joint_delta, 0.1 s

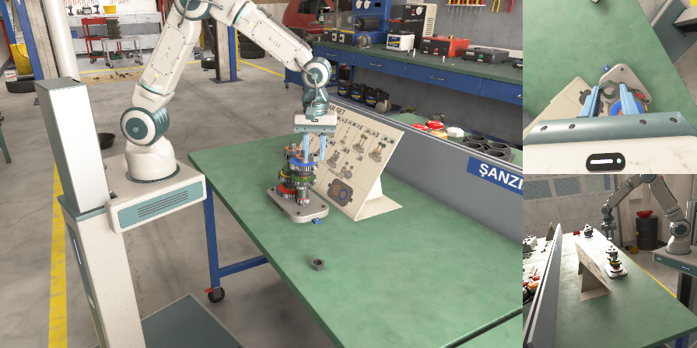R joints 51 24 -4 102 2 53 -94, 353 -401 231, 0 -1 -100, -63 78 -1, 31. Torso joints 600. Base. Camera -401 -1052 644, 59 68 -43, 75 -66 -2

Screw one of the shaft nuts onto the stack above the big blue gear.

R446471509533494497567489 B500500500
